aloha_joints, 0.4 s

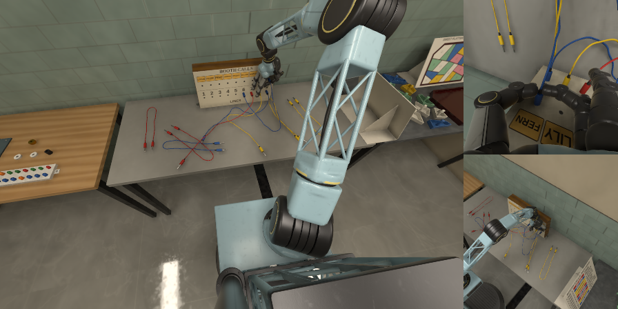R joints 25 41 27 86 -44 51 -80, 852 -163 159, 19 -27 -94, -17 94 -31, 4, tips 0 -17 157, 30 98 175, 0 10 159, -30 97 176. Torso joints 494. Base. Camera 6 193 781, 52 -8 -85, -14 -99 0
[0.429, 0.720, 0.477, 1.509, -0.762, 0.891, -1.389, 0.02, 0.000, -0.017, 0.157, 0.030, 0.098, 0.175, 0.000, 0.010, 0.159, -0.030, 0.097, 0.176, 0.494, 0.000, 0.000, 0.000]

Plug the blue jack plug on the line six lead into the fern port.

[0.421, 0.738, 0.474, 1.480, -0.758, 0.899, -1.386, 0.00, 0.000, -0.003, 0.150, 0.030, 0.096, 0.176, 0.000, -0.011, 0.145, -0.030, 0.094, 0.177, 0.494, 0.000, 0.000, 0.000]
